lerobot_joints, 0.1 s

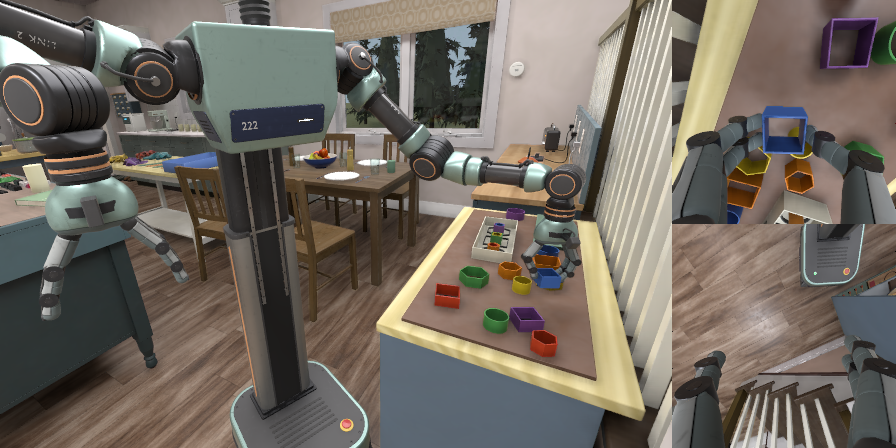R joints -19 111 130 -87 62 133, 363 -369 309, 0 0 -100, 0 100 0, 126, tips 0 -75 146, 12 74 147, -12 74 147. L joints 27 29 60 26 -90 34, 528 486 92, 0 0 -100, -66 -75 -1, 39, tips 0 29 145, 12 -28 146, -12 -28 146. Torso joints 842. Base. Camera 849 -337 534, -78 51 -36, 56 83 -5
{"right_j1.pos": -18.9, "right_j2.pos": 111.0, "right_j3.pos": 130.2, "right_j4.pos": -86.7, "right_j5.pos": 62.1, "right_j6.pos": 132.9, "right_grip.pos": 100, "right_thumb_x.pos": 0.0, "right_thumb_y.pos": -74.9, "right_thumb_z.pos": 145.6, "right_index_x.pos": 11.5, "right_index_y.pos": 73.7, "right_index_z.pos": 146.7, "right_middle_x.pos": -11.5, "right_middle_y.pos": 73.7, "right_middle_z.pos": 146.7, "left_j1.pos": 26.7, "left_j2.pos": 29.4, "left_j3.pos": 59.9, "left_j4.pos": 25.9, "left_j5.pos": -89.5, "left_j6.pos": 34.2, "left_grip.pos": 31, "left_thumb_x.pos": 0.0, "left_thumb_y.pos": 28.7, "left_thumb_z.pos": 144.8, "left_index_x.pos": 11.5, "left_index_y.pos": -28.1, "left_index_z.pos": 146.4, "left_middle_x.pos": -11.5, "left_middle_y.pos": -27.6, "left_middle_z.pos": 146.2, "t1.pos": 841.5, "forward.pos": 0.0, "left.pos": 0.0, "turn_left.pos": 0.0}

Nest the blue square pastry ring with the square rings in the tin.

{"right_j1.pos": -18.9, "right_j2.pos": 110.9, "right_j3.pos": 130.2, "right_j4.pos": -86.8, "right_j5.pos": 62.3, "right_j6.pos": 132.9, "right_grip.pos": 100, "right_thumb_x.pos": 0.0, "right_thumb_y.pos": -74.9, "right_thumb_z.pos": 145.6, "right_index_x.pos": 11.5, "right_index_y.pos": 73.6, "right_index_z.pos": 146.8, "right_middle_x.pos": -11.5, "right_middle_y.pos": 73.6, "right_middle_z.pos": 146.8, "left_j1.pos": 19.4, "left_j2.pos": 36.0, "left_j3.pos": 65.9, "left_j4.pos": 33.5, "left_j5.pos": -89.2, "left_j6.pos": 44.0, "left_grip.pos": 20, "left_thumb_x.pos": 0.0, "left_thumb_y.pos": 18.8, "left_thumb_z.pos": 142.3, "left_index_x.pos": 11.5, "left_index_y.pos": -20.4, "left_index_z.pos": 145.0, "left_middle_x.pos": -11.5, "left_middle_y.pos": -19.9, "left_middle_z.pos": 144.6, "t1.pos": 841.6, "forward.pos": 0.0, "left.pos": 0.1, "turn_left.pos": 0.0}
